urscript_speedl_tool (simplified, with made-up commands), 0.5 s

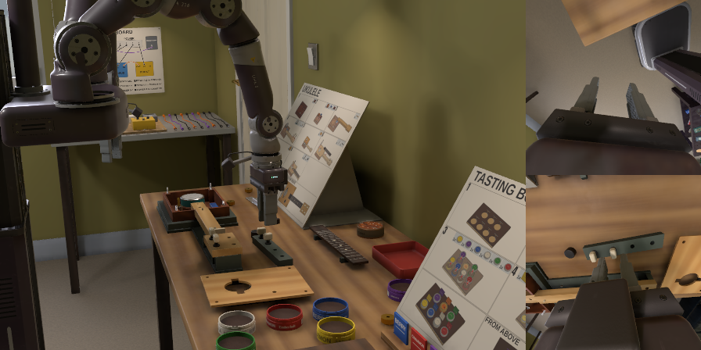R -3 467 1475, -1 100 -1, 35 0 -94, 26. L -460 412 1945, 0 100 0, -28 0 -96, 50. Base. Camera 549, -1 24 97, 100 3 0

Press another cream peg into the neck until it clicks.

right: speedl(in_tool([0.001, -0.001, 0.007, 0.00, 0.00, 0.00]), a=5)
right: rq_move(185)
left: speedl(in_tool([0.000, 0.000, 0.000, 0.00, 0.00, 0.00]), a=5)
left: rq_move(118)
set_base([0.000, 0.000, 0.000])
